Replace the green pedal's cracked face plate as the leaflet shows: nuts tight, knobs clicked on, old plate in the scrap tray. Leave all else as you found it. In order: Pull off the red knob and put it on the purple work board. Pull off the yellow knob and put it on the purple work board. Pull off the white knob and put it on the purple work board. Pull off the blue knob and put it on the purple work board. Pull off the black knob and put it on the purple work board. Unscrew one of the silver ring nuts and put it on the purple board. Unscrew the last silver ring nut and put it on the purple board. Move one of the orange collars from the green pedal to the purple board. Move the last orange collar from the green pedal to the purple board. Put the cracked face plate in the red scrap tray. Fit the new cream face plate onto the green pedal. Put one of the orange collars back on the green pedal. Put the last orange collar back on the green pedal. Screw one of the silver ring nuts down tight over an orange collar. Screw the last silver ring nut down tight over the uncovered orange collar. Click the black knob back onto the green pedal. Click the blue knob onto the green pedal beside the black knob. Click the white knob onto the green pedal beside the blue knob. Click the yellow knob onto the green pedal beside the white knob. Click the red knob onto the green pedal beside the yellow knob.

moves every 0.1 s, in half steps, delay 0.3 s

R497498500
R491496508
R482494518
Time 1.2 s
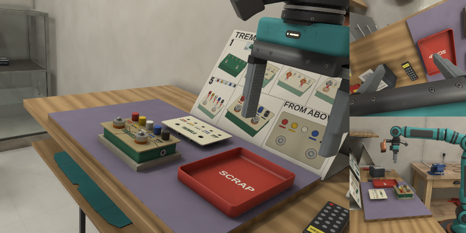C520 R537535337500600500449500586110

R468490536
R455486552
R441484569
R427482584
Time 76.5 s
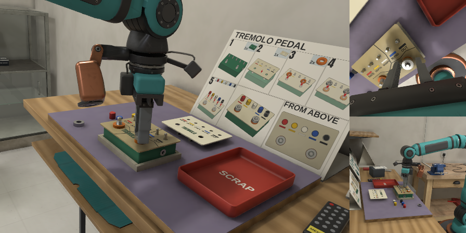C520 R490563385500600500523500403035

R499498498500630500500
R499498498500638500500
R499498498500638500500
R499498498500638500500
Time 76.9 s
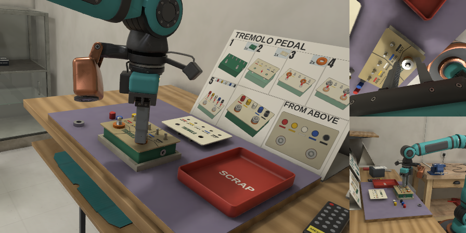C520 R490563385500600500491500400035

R499498498500638500500
R499498498500640500500
R499498498500640500500
R499498498502638499500
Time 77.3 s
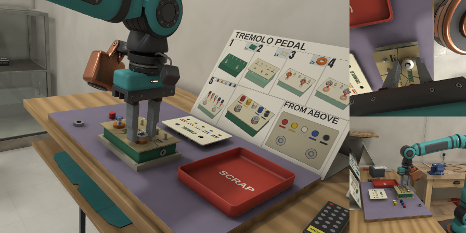C520 R490563385500600500420500440035

R499496498502638499500
R497496497502638499500
R499498498500638500500
R499498498500638500500
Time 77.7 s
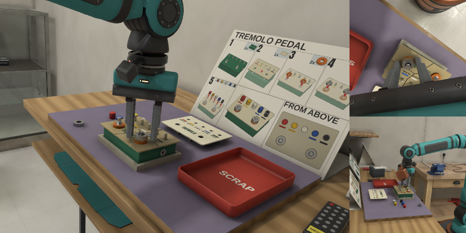C520 R490563385499600500402500519035

R499498498499638498500
R497498500499638498500
R497498500499638498500
R499498498500638500500
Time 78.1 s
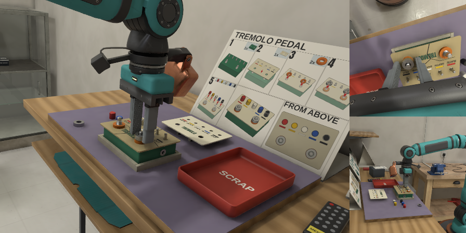C520 R490563385499600500448499586035

R499498498500638500500
R499498498500638500500
R499498498500638500500
R499498498500620500500
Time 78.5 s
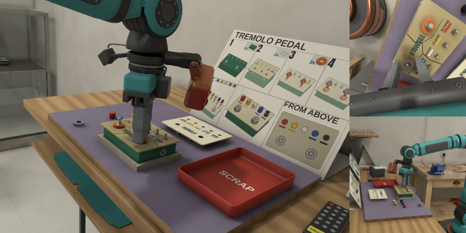C520 R490563385500600500529500596035

R499496498500588500500
R500498500500550500500
R500498500500522500500
hold
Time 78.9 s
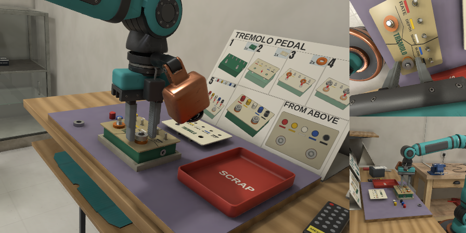C520 R490563385500600500589500545035

hold
R499496498500500500465
hold
hold
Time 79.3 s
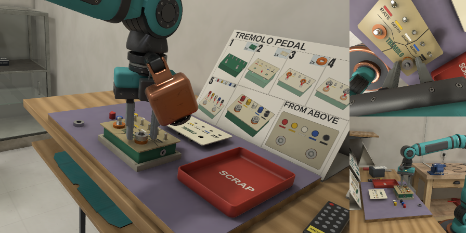C520 R490563385500600500597500524035

R499498498
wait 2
R499498498500454500500
R499498498500408500500
R499498498500374500500
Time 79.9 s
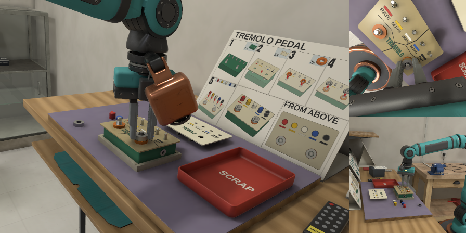C520 R490563385500600500597500524022

R499498498500364500500
R499498498500362500500
R499498498500362500500
R499498498500362500500
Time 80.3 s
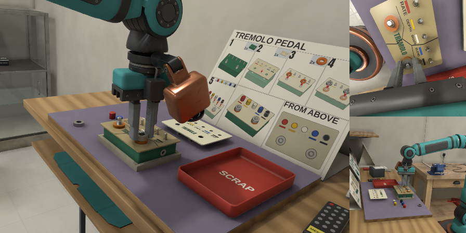C520 R490563385500600500579500562022

R499498498500362500500
R499498498500360500500
R499498498500360500500
R499498498500362500500
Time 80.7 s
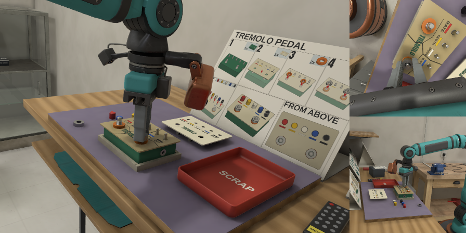C520 R490563385500600500507500600022

R499498498500362500500
R499498498500362500500
R499498498500362500500
R499498498500362500500
